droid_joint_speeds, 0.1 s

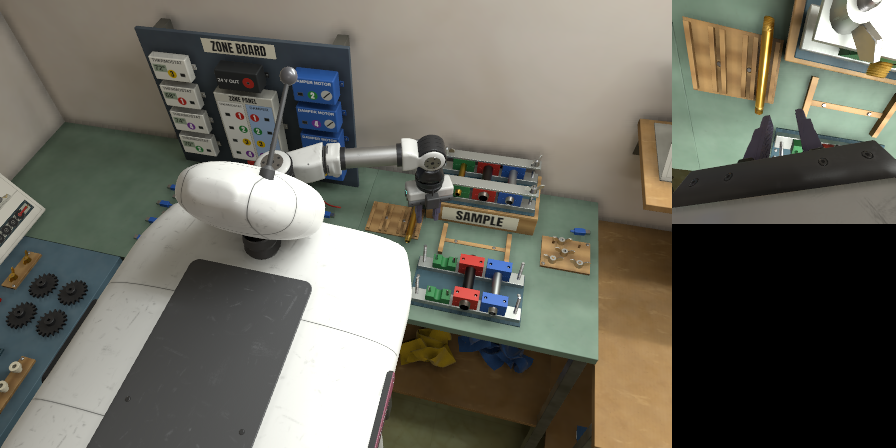R joints -35 95 87 109 84 91 81, 686 -164 940, 0 -1 -100, 41 -91 1, 32. Torso joints 638. Base. Camera -246 -286 2034, 60 24 -76, 29 -95 -8

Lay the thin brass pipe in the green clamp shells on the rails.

[-0.21, -0.08, 0.06, -0.03, 0.13, -0.02, 1.30, 0.70, 0.000, 0.000, 0.000, 0.00]
